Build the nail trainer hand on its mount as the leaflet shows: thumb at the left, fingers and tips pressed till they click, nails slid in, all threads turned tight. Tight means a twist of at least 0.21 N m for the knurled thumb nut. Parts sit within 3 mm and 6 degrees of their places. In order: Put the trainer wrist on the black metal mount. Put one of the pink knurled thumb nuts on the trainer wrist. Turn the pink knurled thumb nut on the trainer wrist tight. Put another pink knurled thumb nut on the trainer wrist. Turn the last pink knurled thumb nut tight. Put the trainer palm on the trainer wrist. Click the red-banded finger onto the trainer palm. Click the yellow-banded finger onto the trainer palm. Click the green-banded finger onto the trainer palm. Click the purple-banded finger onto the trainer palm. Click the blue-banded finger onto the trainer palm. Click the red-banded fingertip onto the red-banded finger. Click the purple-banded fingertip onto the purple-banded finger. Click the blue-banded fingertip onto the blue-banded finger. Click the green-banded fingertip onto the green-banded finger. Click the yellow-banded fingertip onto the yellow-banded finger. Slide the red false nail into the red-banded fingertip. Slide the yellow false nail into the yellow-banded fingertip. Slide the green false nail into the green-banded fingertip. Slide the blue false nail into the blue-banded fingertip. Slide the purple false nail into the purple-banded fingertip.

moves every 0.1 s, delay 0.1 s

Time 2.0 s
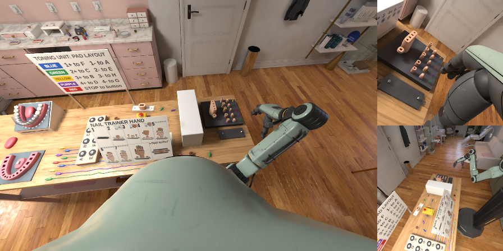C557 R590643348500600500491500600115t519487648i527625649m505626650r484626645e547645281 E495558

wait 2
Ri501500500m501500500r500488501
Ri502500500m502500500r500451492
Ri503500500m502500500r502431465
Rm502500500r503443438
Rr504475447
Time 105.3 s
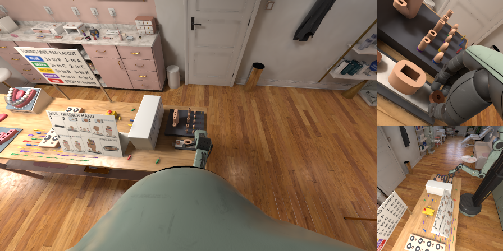C554 R516704360499600500508500600023t520533648i532574650m508576650r486551568e500663247 E494555

Rt500494500r500497508
Ri499506500r500498508
Ri499502500r500500506
Rm501501500
R496501506r500500502
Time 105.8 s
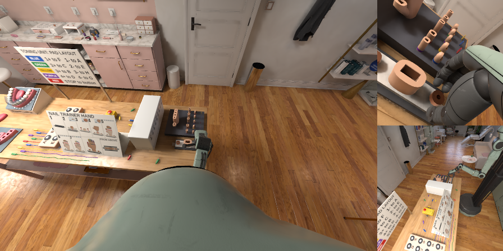C554 R516704360499600500507500600040t520526648i531586650m508585650r486548577e500663247 E494555

R490503514
R490503519
R496502519
R502500517t499504500
R506499515t497506499
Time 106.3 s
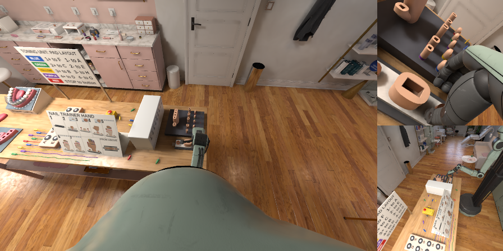C554 R513706367499600500507501600045t522522649i531586650m509586649r486548579e502663253 E494555

R510500514501500499500t495508499
R515500512t494509499i501506501m500507502
R518502506t491507499i501509502m500508503
R520503500t488505499i501512502m500509503
R516504491499500500500t490499500i500509502m499506503
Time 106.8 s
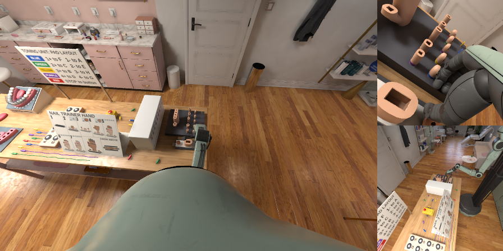C554 R517704372500600501508499600032t524532648i531581649m509584649r486548579e503663258 E494555

R514505486t494496500i500507501m498506502
R510505484t496493501i500504501
R504506483t499490501i500499500m497499501
R498506484t502488502i500496499m496494500
R492506486t505486502i500495499m495489499
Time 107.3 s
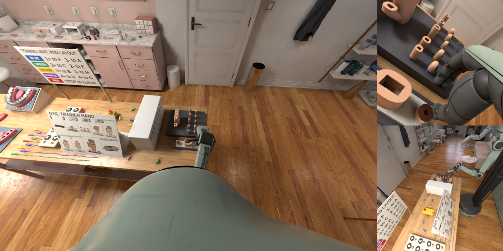C554 R520704368500600502506498600039t512536647i531591651m512597651r486548579e503663254 E494555

R487506492t508486503m497492499
R484502501t511491502m500497499
R485500508t511498501
R490500513t509504500
R498500514t505508500m501500500
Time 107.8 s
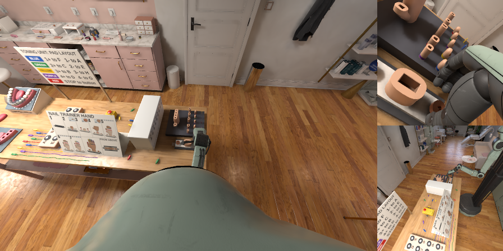C554 R514705366500600500508500600051t518516649i531586650m507586650r486548579e501663252 E494555

R504500514t501510500
R510500512t499509500
R514500510t496509499i500507502m500507502
R516502505t493508498i500509502m500508502
R518503500t491504499i501512503m500508503
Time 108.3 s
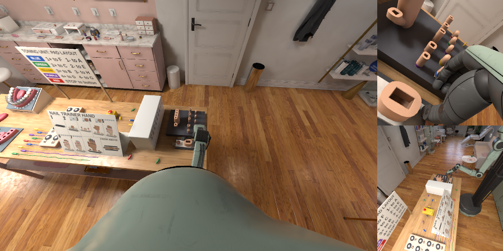C554 R516705372499600501508499600033t529527649i530577648m508581648r486548579e503663258 E494555

R517504494t489499499i501515502m500507502
R511505488t490495500i501510501
R507505484t492492501
R502506483t495489502i500501500m498499501
R497506484t499486503i499496500m497496501
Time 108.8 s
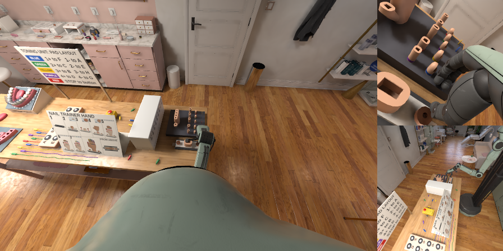C554 R521704369500600502507498600036t516537646i531592651m511593650r486548579e503663255 E494555

R492506486t503484503i499494499m497493500
R486505493t506486502i499493499m499496499
R484501502t509492502
R486500508t510498501i500499500m500499499
R491500512t509504500
